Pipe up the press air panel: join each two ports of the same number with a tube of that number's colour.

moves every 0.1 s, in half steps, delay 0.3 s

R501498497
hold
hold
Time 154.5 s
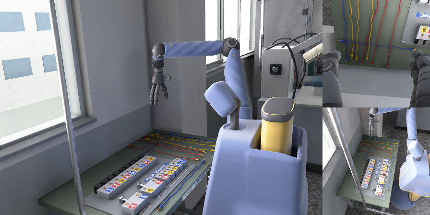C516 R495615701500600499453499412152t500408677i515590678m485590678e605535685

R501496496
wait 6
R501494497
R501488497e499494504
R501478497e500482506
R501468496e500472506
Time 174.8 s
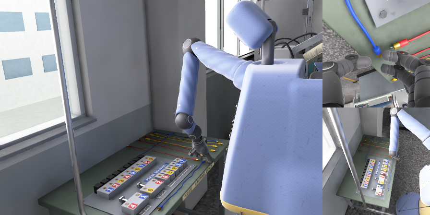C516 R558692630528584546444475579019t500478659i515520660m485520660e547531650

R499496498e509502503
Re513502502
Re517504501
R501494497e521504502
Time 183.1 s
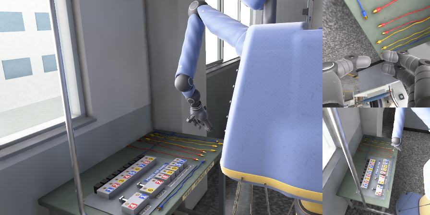C516 R557641631527584547444474579020t500478659i515521660m485521660e555479647

R499482496e506490506
hold
hold
R501496497
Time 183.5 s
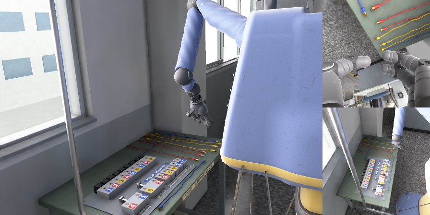C516 R557634631527584547444474579020t500478659i515521660m485521660e554474648

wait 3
R501496497
hold
R502494499
R503494501503502501500
R503492503
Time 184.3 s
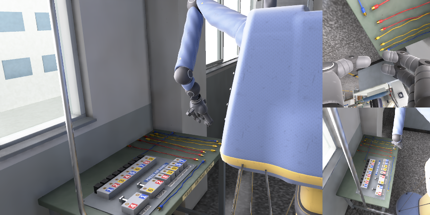C516 R556634631527584547444474579020t500478659i515521660m485521660e555474648

R501492504501502502500
R502492506501504502500
R504490507503504501500
R505490509503504501500
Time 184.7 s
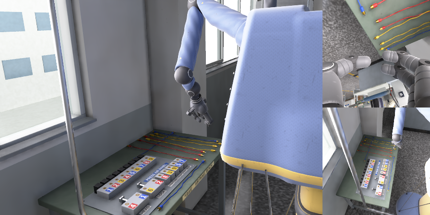C516 R557633632527584548445472579020t500478659i515521660m485521660e556473648

R503488510503504503500e523490506
R504488511503504503500e523488506
R506488513503504503500e525490507
R507486515503506503500e530490509
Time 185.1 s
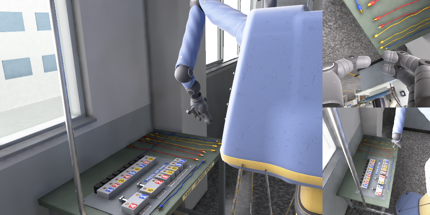C516 R557632635527584548448471581020t500478659i515521660m485521660e560471649

R507486515503506503500e533490511
R507486515503506503500e532488509
R507484517504506505500e536490508
R507482517504506505500e538488509
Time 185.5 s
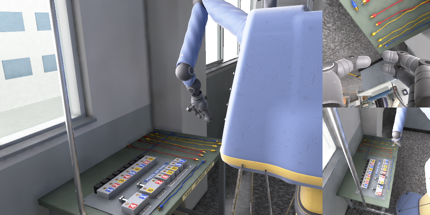C516 R558629638527583548453468582020t500478659i515521660m485521660e565468649

R510484518504508505500e538490509
R510484520504508505500e540490508
R510484520504508505500e540490508
R512482519504508505500e542490508
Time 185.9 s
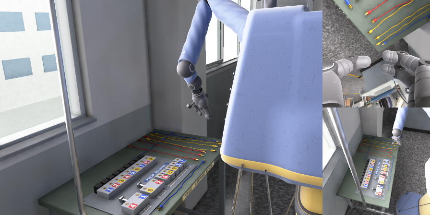C516 R560627643526583549458465584020t500478659i515521660m485521660e572465650

R512482519504508505500e544490507
R512482519504508507500e547492509
R515482521504510507500e549492508
R515482521504510507500e550492507
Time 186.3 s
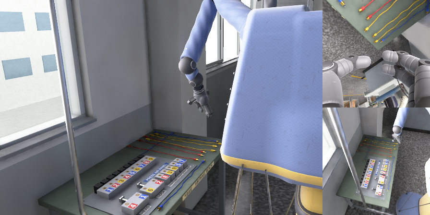C516 R562624648526584549465461585020t500478659i515521660m485521660e580462651

R515484521502510506500e552494507
R515482521502510508500e552496505
R517484520504512507500e553496509
R517486520502512508500e554500506
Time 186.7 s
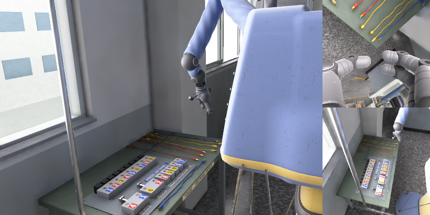C516 R565620653525584549473458587020t500478659i515521660m485521660e591459652

R517486520502510508500e558498505
R518486517503510510500e560500504
R520486517503512510500
R520488517503512510500
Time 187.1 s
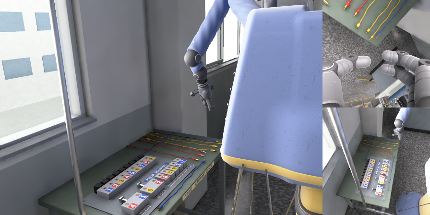C516 R569618659524585548484455588020t500478659i515521660m485521660e602457652

R518490517502512508500
R517490516502512508500
R517492514501512510500
R519494513501512510500
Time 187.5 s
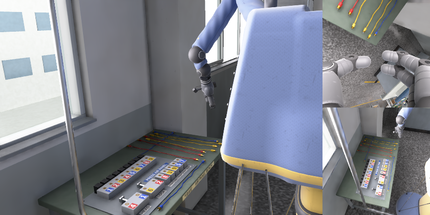C516 R573616663522586547495453588020t500478659i515521660m485521660e615457653

R519494513501512510500
R516496512501512510500
R516500510501512510500
R513502508499510511500
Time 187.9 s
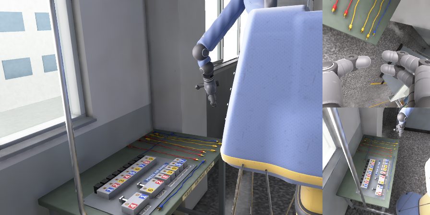C516 R577615667520587545507453588020t500478659i515521660m485521660e628459653

R513502507499510511500
R514504504499512511500e561530502
R511506503499512511500e564536503
R509508501497510511500e561538502
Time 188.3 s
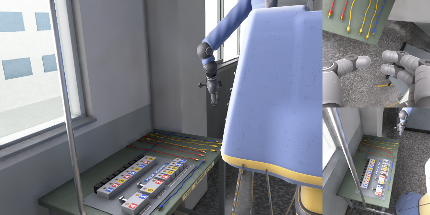C516 R580616670516589543518455587020t500478659i515521660m485521660e640462652

R506510500497510511500e558538503
R506512500497510511500e553540502
R510516497497510511500e554544500
R515518493496510508500e551544501
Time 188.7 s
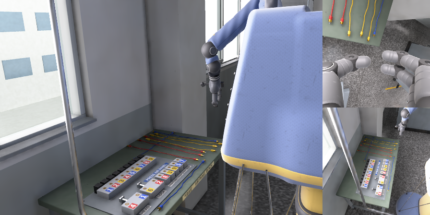C516 R582618671512591540529458586020t500478659i515521660m485521660e653469652

R524520488495508504500e542542500
R527524485494508502500e542542500
R528526481494506502500e542544500
R525528480494506502500e538544501
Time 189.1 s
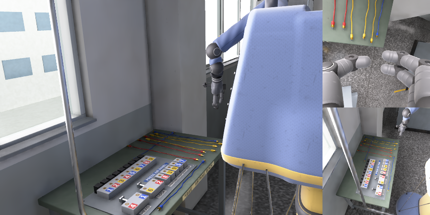C516 R584622671509593536539463585020t500478659i515521660m485521660e663477652

R521530479492506500500e536544501
R518530476492506500500e530546501
R513530473492504500500e528546502
R510532472492504500500e524546503
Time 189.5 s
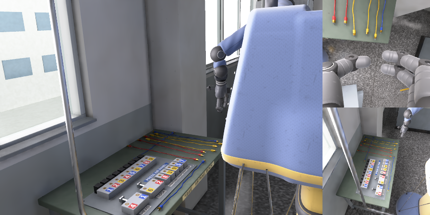C516 R590629667509595531543468584020t500478659i515521660m485521660e671487652

R509532470492504500500e520544502
R507532469492502500500e521544502
R503532468492500502500e517546501
R498532467490500503500e515546502
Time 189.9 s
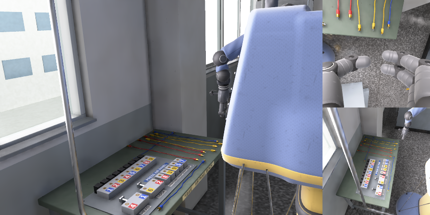C516 R593637662509597524546474585020t500478659i515521660m485521660e676497653

R496532466490500501500e508544504
R493532464492500500500e502544506
R493532463492500500500e504544505
R490530461490498501500e502540506
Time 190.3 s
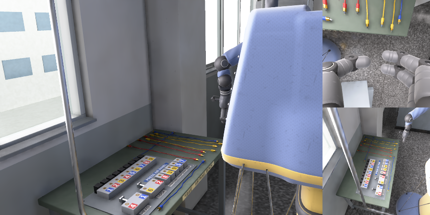C516 R593645655508598517547481586020t500478659i515521660m485521660e679508654

R486528462492498500500e498540507
R484528463492498500500e492544507
R484526461492496500500e492540507
R482522462492494500500e492536509
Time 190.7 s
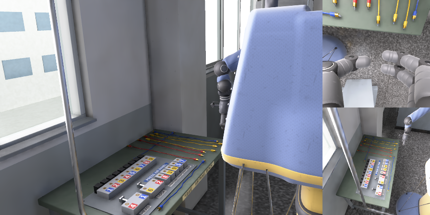C516 R591652647507599510546487588020t500478659i515521660m485521660e679518655

R480522462492494500500e488532508
R479526460492494500500e484534509
R480522462492494500500
R479518465494494500500
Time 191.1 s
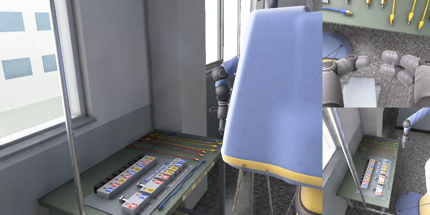C516 R587658639506600505543493590020t500478659i515521660m485521660e676528657

R477518465494494500500
R477516467494494500500
R477512467496492499500
R477512467496492499500e470520511
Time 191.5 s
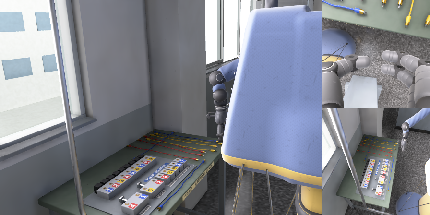C516 R582664631506600500538498592020t500478659i515521660m485521660e671536660

R478510469496492499500e469506514
R475512468496490499500
R472512463495488497500
R470510465495486497500e455516516
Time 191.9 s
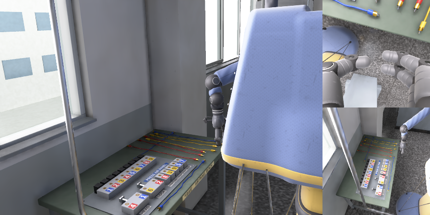C516 R577667626507600497534501594020t500478659i515521660m485521660e665541662

R475508474497488499500e462508512
R481504479497492499500e469508508
R483502478497492499500e471508507
R483500480499490498500e465504509
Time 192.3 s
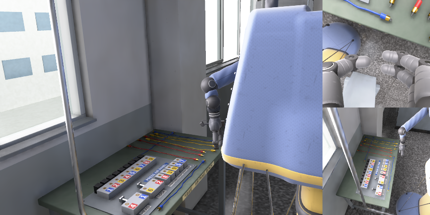C516 R572670619509599494525504597020t500478659i515521660m485521660e655545665

R485500484499490498500e467500508
R485500486499490498500e466500506
R486498488501490497500e469500508
R486496490501492497500e466496506
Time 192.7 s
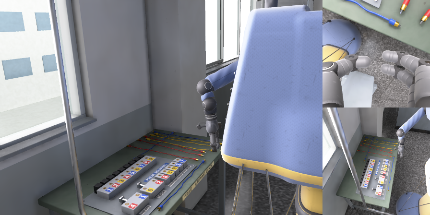C516 R568671616510599494518504598020t500478659i515521660m485521660e647546667

R486496490501492497500e469492508
R487496492501490497500e469490508
R488496495501490497500e468490506
R489494497503492497500e468490506
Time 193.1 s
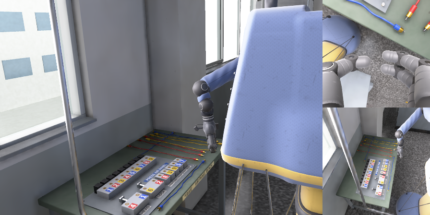C516 R564671614513599495512503599020t500478659i515521660m485521660e638546669

R491492497503492497500e472492504
R493492498503492497500e474490504
R494492500503492495500e472490504
R492492502503492497500e474484504
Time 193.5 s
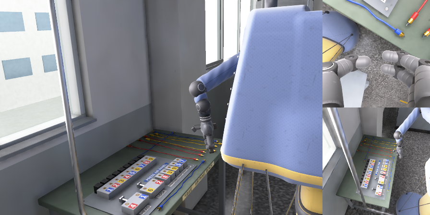C516 R562670613515599498505502600020t500478659i515521660m485521660e630544671

R493492504503492497500e473484502
R493490504505492496500e474484504
R495490504505494496500e476484503
R495490506505494496500e480484504
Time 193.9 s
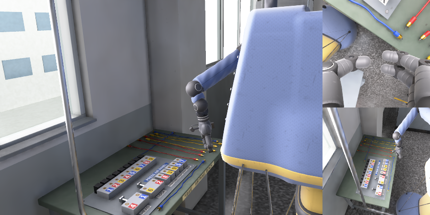C516 R560669614518598501498499600020t500478659i515521660m485521660e623540672

R496490508503494497500e481486500
R496488508503494497500e484482501
R498488507505494496500e480480502
R499490509505494496500e482482502
